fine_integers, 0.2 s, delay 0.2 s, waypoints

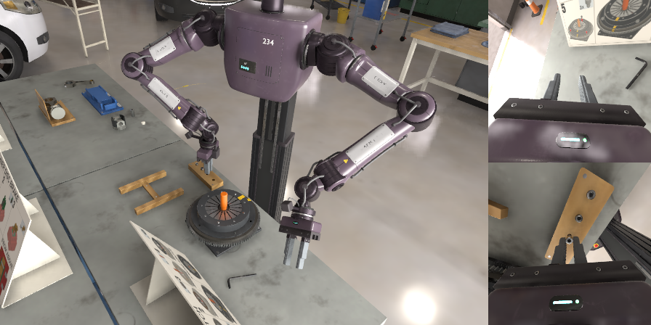R 191 -159 51, 0 0 -100, -99 -12 0, 12. L 532 333 159, 73 17 -67, -22 -86 -46, 34. Base. Camera 1138 446 951, -72 -34 -61, -46 89 5
19059,-15920,5120,23459,-20878,-6,1231,53199,33331,15867,-25243,5563,-10452,3370,0,0,0

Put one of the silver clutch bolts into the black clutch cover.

21560,-11809,11368,23423,-20941,-14,31,53200,33344,15851,-25277,5661,-10395,3370,29,-28,4
